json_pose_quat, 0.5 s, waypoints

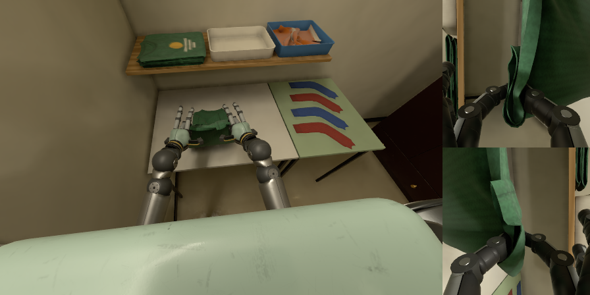R 557 -97 1076, 88 26 -39, 41 0 91, 0, tips 0 -11 146, 23 78 145, 0 8 147, -23 78 145. L 554 85 1075, 88 -26 -39, -40 0 -91, 0, tips 0 9 146, 23 -78 145, 0 -9 148, -23 -87 142. Base. Head -6 59. Camera 116 -7 1604, 52 -6 -85, -11 -99 0
{"right": {"position": [0.557, -0.097, 1.076], "rotation": [0.303, 0.536, 0.640, 0.460], "gripper": 0.000, "thumb": [0.000, -0.011, 0.146], "index": [0.023, 0.078, 0.145], "middle": [0.000, 0.008, 0.147], "ring": [-0.023, 0.078, 0.145]}, "left": {"position": [0.554, 0.085, 1.075], "rotation": [0.305, -0.535, 0.640, -0.460], "gripper": 0.000, "thumb": [0.000, 0.009, 0.146], "index": [0.023, -0.078, 0.145], "middle": [0.000, -0.009, 0.148], "ring": [-0.023, -0.087, 0.142]}, "base": [0.000, 0.000, 0.000], "head": [-0.110, 1.026]}

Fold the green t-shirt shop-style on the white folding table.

{"right": {"position": [0.560, -0.097, 1.075], "rotation": [0.302, 0.537, 0.640, 0.459], "thumb": [0.000, 0.025, 0.123], "middle": [0.000, -0.041, 0.108], "ring": [-0.023, 0.077, 0.145]}, "left": {"position": [0.557, 0.085, 1.074], "rotation": [0.304, -0.535, 0.640, -0.460], "thumb": [0.000, -0.026, 0.122], "middle": [0.000, 0.040, 0.107], "ring": [-0.023, -0.090, 0.139]}, "base": [0.097, 0.000, 0.001]}
